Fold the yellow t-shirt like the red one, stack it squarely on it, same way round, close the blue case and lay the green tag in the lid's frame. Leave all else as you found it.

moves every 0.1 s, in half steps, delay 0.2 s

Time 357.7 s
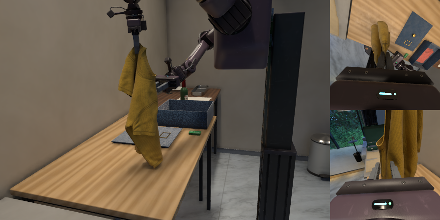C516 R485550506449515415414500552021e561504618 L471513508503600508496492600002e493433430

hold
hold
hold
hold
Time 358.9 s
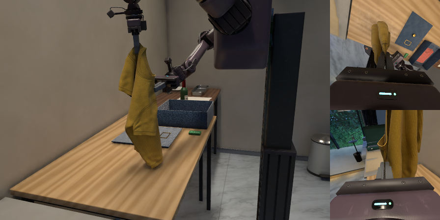C516 R485550506449515415414500552002e561504618 L471513508503600508496492600002e493433430

hold
hold
hold
hold
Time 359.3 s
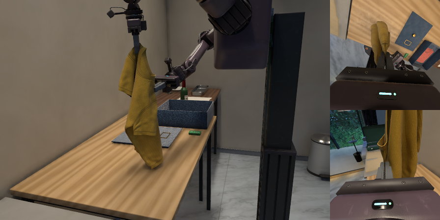C516 R485550506449515415414500552002e561504618 L471513508503600508496492600002e493433430

hold
hold
hold
hold
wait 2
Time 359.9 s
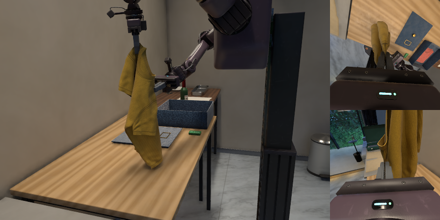C516 R485550506449515415414500552002e561504618 L471513508503600508496492600002e493433430

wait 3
R502496510505500498500 L500500496502494501500
R505494521513500497500 L497500492504488502500
R505494525515500496500 L496500489503484504500
R504494527517500497500 L496502489503482504500
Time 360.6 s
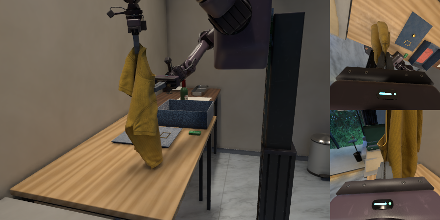C516 R485550508449518416414499552002e563501620 L471514508502600509493491599002e492433428

R504492531517498497500 L495502488503482504500
R503492533517500497500 L493502487504482502500
R502490532520500497500 L492502489504480502500
R500488531521500497500 L493502487503478504500
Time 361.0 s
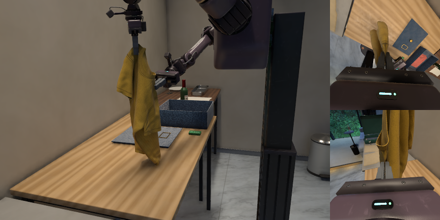C516 R486549515450529418414495551002e568495622 L469514506498599511481489597002e492435425

R500486531522500496500 L491502487504478504500
R498484530522500496500 L490502484504478504500
R494482529524500497500 L488500483504476504500
R492482525524500497500e491468500 L488500483504476504500e502502487
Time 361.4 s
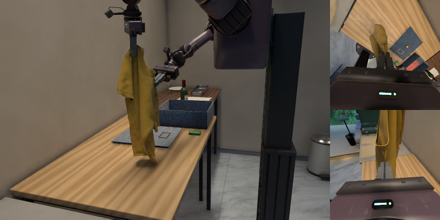C516 R485546522451543424414489550002e572489623 L467515504494599514465485593002e492437421

R491482518524498497500 L488502485504474504500e504502488
R488480514525498495500 L488502485504474504500
R486478511527500496500 L487502482505474503500
R482476509527500496500 L485500481504474504500
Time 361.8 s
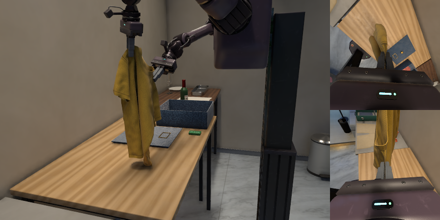C516 R483542527453557433413483547002e570483623 L464516500488598515449481584002e492438418

R483474507527500496500 L485500481504474504500
R482472509526500497500 L486500484504474504500
R481472511524500497500 L486500484504476504500
R479468510524500497500 L486500484504476504500
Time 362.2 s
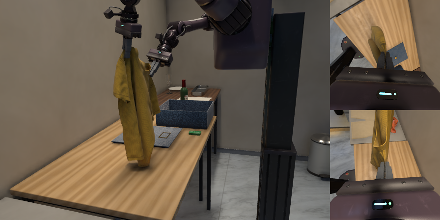C516 R479537530455571446413477543002e561475621 L460516497482597515434476571002e492439414

R479466510524502497500 L484500483504474504500
R480468508524502497500 L484500483503476504500
R480468508522500496500 L486500484503478504500
R479468510521500497500 L486500484504478504500e502500496
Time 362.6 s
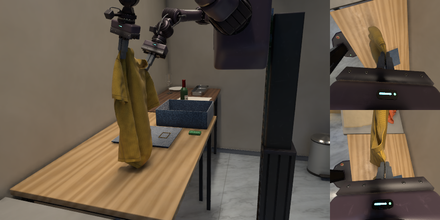C516 R474530533457581460412472539002e551467616 L456516494476596514423472557002e492441412

R482468509521500497500 L487500487504480504500
R482468509520500497500 L487498487505480503500
R482470509518500496500e472460466 L487498487504482502500
R483472507517500497500 L488498487503482504500
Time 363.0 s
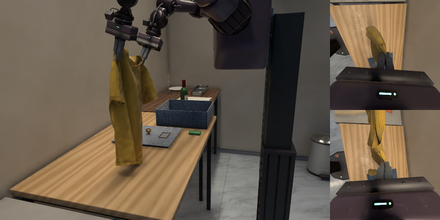C516 R469524535459587474411468534002e544458609 L452517490471595513415468543002e493441411

R486474506516500499500 L490500488503484504500
R488476505514500498500 L491500491503486504500
R494484504509500500500 L496498494
R499494502 L501496498500498500500
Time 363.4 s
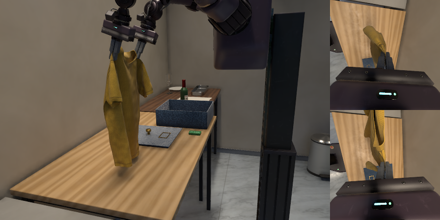C516 R465518536461591485411467530002e540451602 L449517488468594511411466531002e493442410

hold
hold
hold
hold
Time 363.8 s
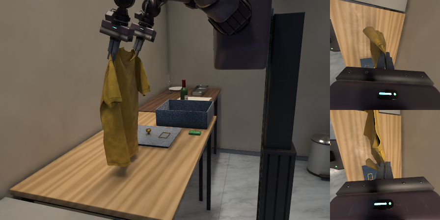C516 R464517536461591487411466529002e539450602 L448517487467594511411466529002e493442410

R502500501 L504500502
R504500502500498500500
L504498502
hold
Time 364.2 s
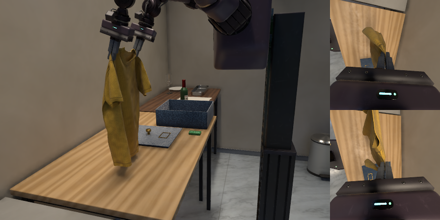C516 R464517537461591487411466529002e540450602 L448517488467594511411466529002e493442410

hold
hold
hold
hold
